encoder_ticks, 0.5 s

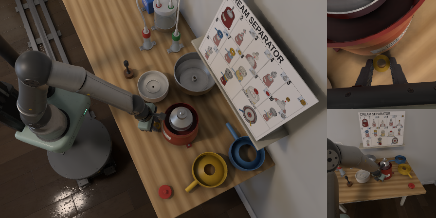R joints -24 18 -6 123 -7 19 -162, 503 136 806, 34 3 -94, 11 -99 0, 31. Torso joints 376. Base. Camera 647 -172 1934, -11 33 -94, 95 31 -1
1777,2258,1977,3453,1969,2263,209,31,376,0,0,2048

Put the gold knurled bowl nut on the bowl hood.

1799,2140,2001,3391,1939,2447,281,21,377,0,0,2048
